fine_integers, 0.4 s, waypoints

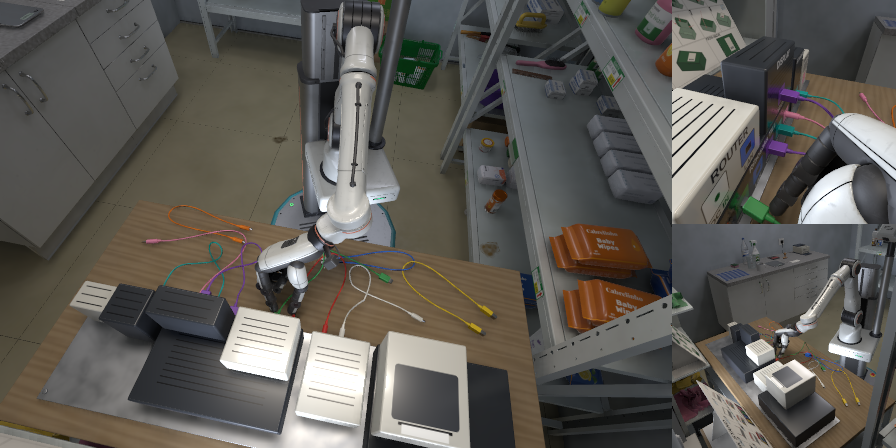R 566 -296 49, 45 -19 -87, -41 -91 -1, 13, tips 18 33 178, 24 74 179, 9 62 106, -14 57 94, -30 55 85. Base. Camera 866 -269 810, -54 18 -82, 23 97 5
56556,-29609,4934,28823,-6254,7640,1339,1753,3317,17812,2352,7404,17851,897,6169,10581,-1380,5744,9361,-3038,5530,8467,0,0,0

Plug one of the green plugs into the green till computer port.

56892,-30070,4171,28606,-6342,7463,3,2233,6187,17223,2582,5603,17211,897,6068,10065,-1380,5744,8961,-2945,5629,8053,16,-18,2
